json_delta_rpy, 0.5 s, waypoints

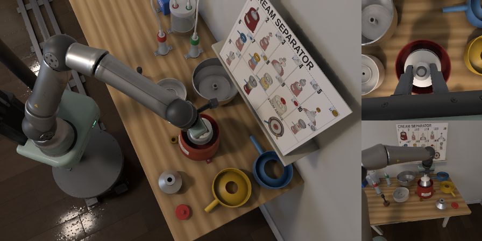R 603 165 989, 26 27 -93, 72 -69 0, 28. Base. Camera 647 -172 1934, -11 33 -94, 95 31 -1

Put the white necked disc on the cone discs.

{"arm": {"position": {"x": 0.0, "y": -0.2, "z": -23.1}, "rotation": {"roll": 0.2, "pitch": 0.0, "yaw": -0.1}, "grip": 0.00}, "base": {"forward": -0.1, "left": 0.1, "turn_left": 0.0}}
